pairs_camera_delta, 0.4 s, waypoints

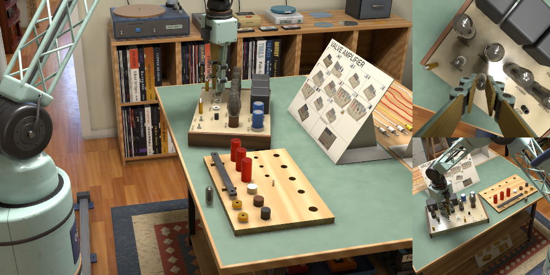R 42 -190 1902, 0 89 45, 44 40 -80, 19. Camera 809, 0 -89 -45

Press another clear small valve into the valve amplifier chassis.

position x=+0 y=+19 z=+10 grip=-19
